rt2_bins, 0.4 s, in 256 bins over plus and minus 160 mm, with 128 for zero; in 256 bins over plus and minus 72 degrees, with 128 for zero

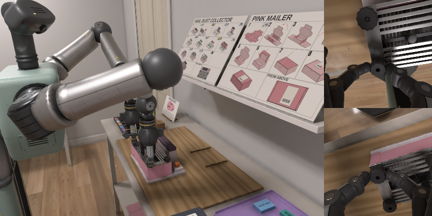R 412 -119 107, 0 0 -100, 25 97 0, 20, tips 0 -20 145, 23 77 145, 0 18 147, -23 78 145. L 413 97 107, 0 0 -100, -26 -97 0, 20, tips 0 20 145, 23 -81 144, 0 -18 147, -23 -86 142. Base. Camera 145 -936 614, 35 88 -32, 92 -39 -4

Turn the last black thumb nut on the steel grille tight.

0 128 128 128 129 129 64 243 128 128 128 128 128 128 128 128 128 128 128 128 129 128 128 129 127 64 244 128 128 128 128 128 128 128 128 128 128 128 128 128 128 128
